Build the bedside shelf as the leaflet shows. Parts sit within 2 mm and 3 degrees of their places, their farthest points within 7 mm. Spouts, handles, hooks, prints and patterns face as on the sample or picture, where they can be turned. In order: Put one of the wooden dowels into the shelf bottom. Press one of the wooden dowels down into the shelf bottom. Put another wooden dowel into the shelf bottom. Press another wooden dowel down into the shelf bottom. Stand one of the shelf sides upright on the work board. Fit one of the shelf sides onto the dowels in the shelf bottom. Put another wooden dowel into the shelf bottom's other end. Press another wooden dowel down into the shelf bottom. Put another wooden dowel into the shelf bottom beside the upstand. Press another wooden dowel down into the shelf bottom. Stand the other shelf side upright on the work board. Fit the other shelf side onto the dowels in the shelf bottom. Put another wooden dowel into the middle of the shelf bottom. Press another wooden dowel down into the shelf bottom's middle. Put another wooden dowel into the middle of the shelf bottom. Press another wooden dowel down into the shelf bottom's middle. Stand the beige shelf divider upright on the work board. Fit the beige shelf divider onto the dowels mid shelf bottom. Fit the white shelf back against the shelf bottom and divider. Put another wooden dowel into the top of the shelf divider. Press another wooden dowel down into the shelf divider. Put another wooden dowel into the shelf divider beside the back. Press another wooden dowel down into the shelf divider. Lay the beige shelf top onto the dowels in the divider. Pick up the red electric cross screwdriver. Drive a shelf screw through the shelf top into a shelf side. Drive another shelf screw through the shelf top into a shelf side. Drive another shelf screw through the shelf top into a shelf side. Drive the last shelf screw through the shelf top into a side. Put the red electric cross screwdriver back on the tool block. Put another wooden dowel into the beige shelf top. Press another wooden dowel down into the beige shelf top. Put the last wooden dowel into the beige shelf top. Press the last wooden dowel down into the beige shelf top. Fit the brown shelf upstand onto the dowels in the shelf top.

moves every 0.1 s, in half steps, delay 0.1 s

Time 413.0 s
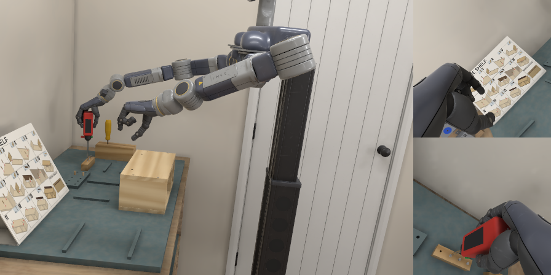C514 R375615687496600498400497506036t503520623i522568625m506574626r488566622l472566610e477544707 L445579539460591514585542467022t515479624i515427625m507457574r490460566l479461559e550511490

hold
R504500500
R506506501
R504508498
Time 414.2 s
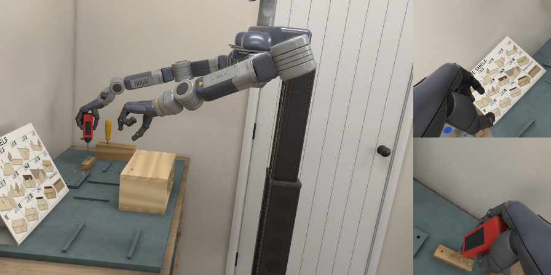C514 R375618687496600498400496506035t501521623i522568625m506574626r488566622l472566610e477546705 L445579539460591514585542467022t515479624i515427625m507457574r490460566l479461559e550511490

R504510502
R504500500
R506490499e500488504
R504474500e499480508
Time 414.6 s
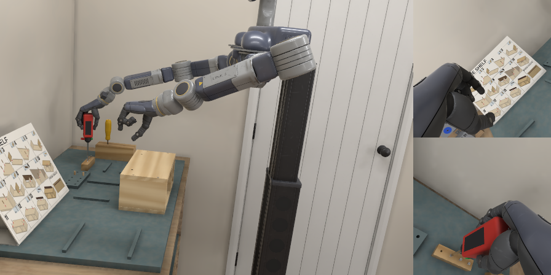C514 R375618687496600498400496506035t502520622i522568625m506574626r488566622l472566610e477546706 L445580539460591514585542467022t515479624i515427625m507457574r490460566l479461559e549511490

R504460500e501478510
R506456501e499482508
R506460501e499482506
R504474500e496488500
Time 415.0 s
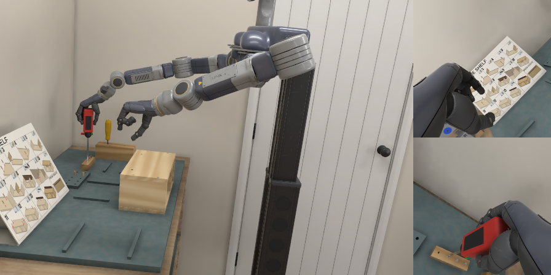C514 R375611687496600498400496506036t503520623i522568625m506574626r488565622l472566610e477542708 L445579539460591513585542467022t515479624i515427625m507457574r490460566l479461559e550511490

R502486500
hold
R502496500
hold
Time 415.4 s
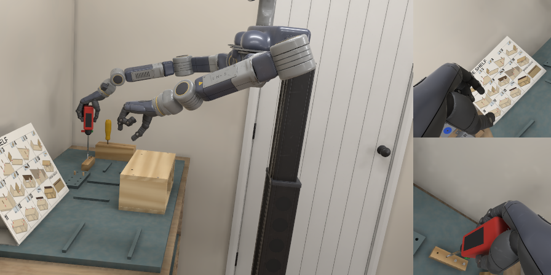C514 R375609687496600498400496506036t503520623i522568625m506574626r488565622l472566610e477540709 L445579539460591514585542467022t515479624i515427625m507457574r490460566l479461559e550511490

hold
hold
hold
R504492500
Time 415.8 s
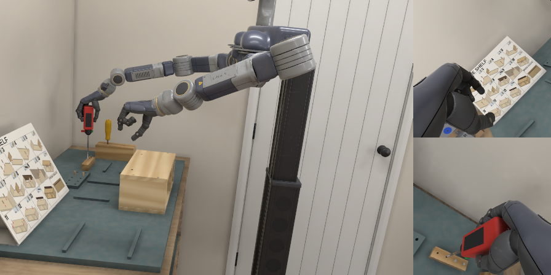C514 R375609687496600498400496506036t503520623i522568625m506574626r488565622l472566610e477540709 L445579539460591514585542467022t515479624i515427625m507457574r490460566l479461559e550511490

R504486498
R509476489500496500500
R518466478500494500500
R530452465500490502500
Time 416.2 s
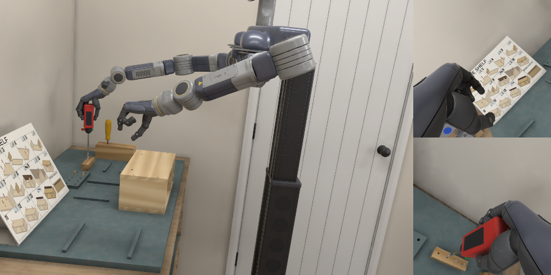C514 R376606685496600498400497504036t503520623i522568625m506574626r488565622l472566610e478539710 L445579539460591513585542467022t515479624i515427625m507457574r490460566l479461559e550511490

R539442450500484502500e512466523
R547438436500480500500e510462519
R551438431500478500500e509466515
R551440429500478500500e505464511
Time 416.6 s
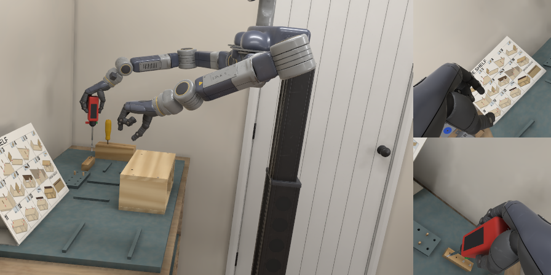C514 R385594674496600497400495492036t503520623i522568625m506574626r488565622l472566610e481532715 L445579539460591514585542467022t515479624i515427625m507457574r490460566l479461559e550511490

R551442429500478500500
R554450425500478498500
R554456423500476500500
R556472419500476500500e495484493
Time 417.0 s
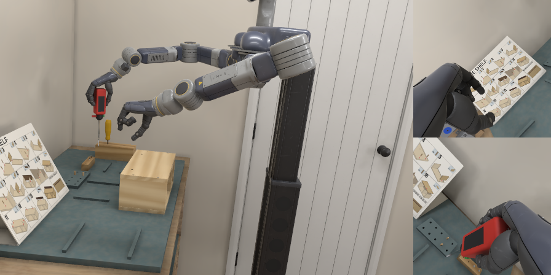C514 R396583658496600497403496475036t503520623i522568625m506574626r488565622l472566610e483525718 L445579539460591514585542467022t515479624i515427625m507457574r490460566l479461559e550510490

R559482417500474500500e495488493
R561492416500474500500e489492487
R561496414498474500500e486496482
R561498414498474500500
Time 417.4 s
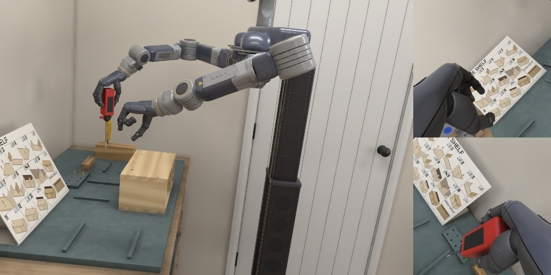C514 R408580639496600497410495457036t503520623i522568625m506574626r488565622l472566610e482522716 L445580539460591513585542467022t515479624i515427625m507457574r490460566l479461559e550511490

R561496416500474500500
R563496416500474500500
R563496416500474500500e475500467
R561498414500474500500e472494459
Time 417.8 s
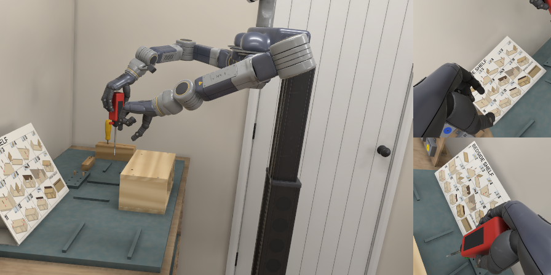C514 R421580621497600496420495440036t503520623i522568625m506574626r488565622l472566610e478522711 L445579539460591514585542467022t515479624i515427625m507457574r490460566l479461559e550510490

R561498414500472500500e472498457
R561498416500474500500e473504453
R561496418498474500500e473502447
R558498421498476500500
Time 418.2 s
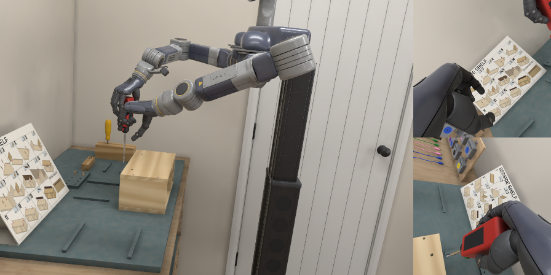C514 R434580601498600496434495425036t503520623i522568625m506574626r488565622l472566610e472522702 L445580538460591513585542467022t515479624i515427625m507457574r490460566l479461559e550511490

R553500431500478500500
R542504446500482500500
R528506465500488500500
R516506483498494502500
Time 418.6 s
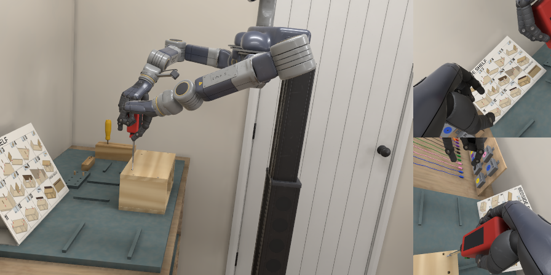C514 R444581587499600495446496416036t503520623i522568625m506574626r488565622l472566610e467523691 L445580538460591514585542467022t515479624i515427625m507457574r490460566l479461559e550511490

R508504497
R504502502
R504498502500500500500
hold
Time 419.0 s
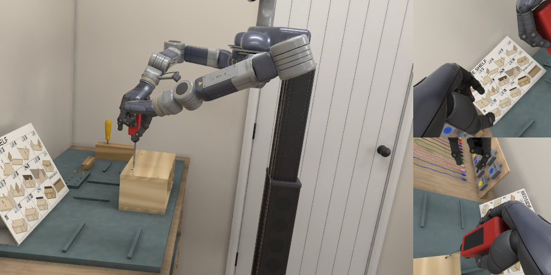C514 R445583586498600495447495415036t503520623i522568625m506574626r488565622l472566610e466525689 L445579539460591514585542467022t515479624i515427625m507457574r490460566l479461559e550511490

hold
hold
hold
R501498506
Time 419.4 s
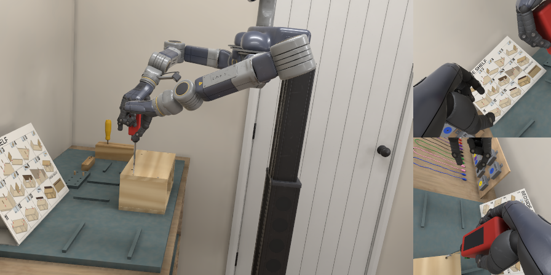C514 R445583585498600495448495415036t503520623i522568625m506574626r488565622l472566610e466525689 L445580538460591514585542467022t515479624i515427625m507457574r490460566l479461559e550511490

hold
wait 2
R504496502
hold
R504498502e500492500
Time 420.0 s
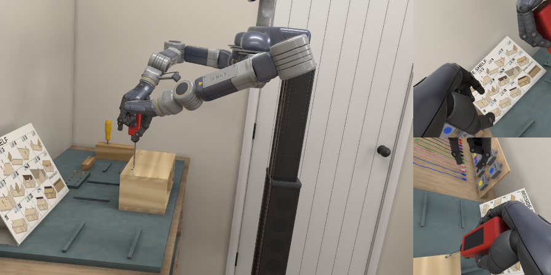C514 R445583586498600495447495415036t503520623i522568625m506574626r488565622l472566610e466525689 L445580539460591514585542467022t515479624i515427625m507457574r490460566l479461559e550511490

R502500502
R504506502502500500500
R504512502
R504518502
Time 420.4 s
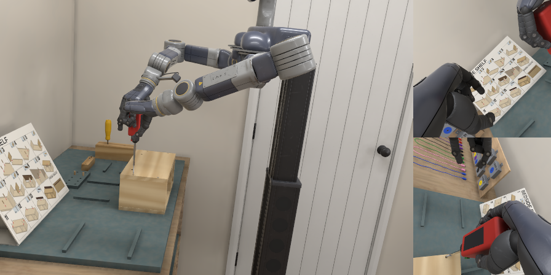C514 R445584586498600496447495415036t503520623i522568625m506574626r488565622l472566610e466524689 L445580539460591514585542467022t515479624i515427625m507457574r490460566l479461559e550511490

R502520502
R502520502
R504518502
R504514502
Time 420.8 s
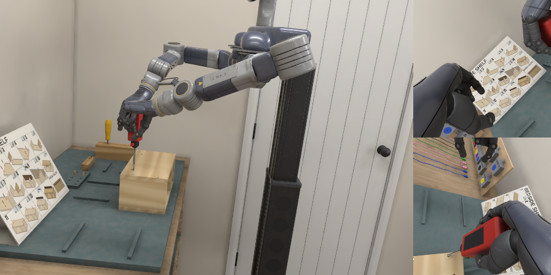C514 R445588586499600496447496415036t503520623i522568625m506574626r488565622l472566610e466527688 L445580539460591514585542467022t515479624i515427625m507457574r490460566l479461559e550511490

R504516504
hold
R502516504
hold
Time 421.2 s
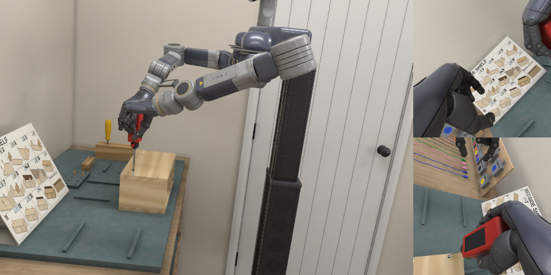C514 R445589586497600495448495415035t501520622i522567625m506574626r488566622l472566610e466528688 L446579539460591514585542467022t515479624i515427625m507457574r490460566l479461559e549511490

R503514506
hold
hold
R505514507t505524495i499489497m499490497
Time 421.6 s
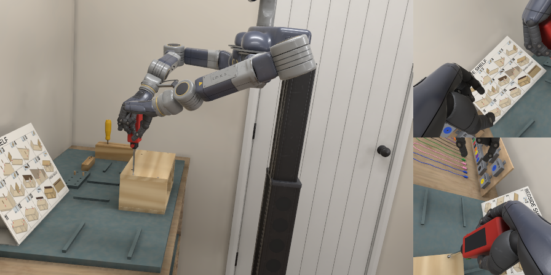C514 R445589585497600495448495415035t500520622i522567625m506574626r488566622l472566610e466528688 L445580539460591514585542467022t515479624i515427625m507457574r490460566l479461559e549511490

R504518504t505540486i498480493m499485496r501496499
R504524504t511551477i498473489m499481494r501494499
R503524506t514550478r501493498
R505526511i498478491m498480494r501491497l500498500
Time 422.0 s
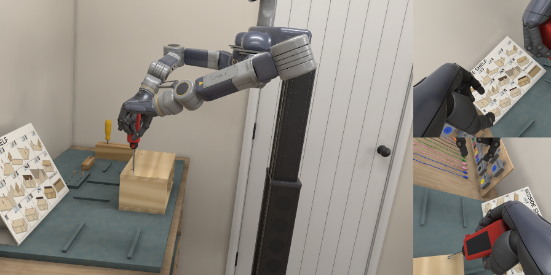C514 R445590585497600494448494415029t489524619i522562623m507574626r488568622l472566610e466529688 L445579539460591514585542467022t515479624i515427625m507457574r490460566l479461559e549511490

R503526512t523547482i497483493r501490497
R503528512t533548481i497481492m497479494r500490497
R503528512
R505530513
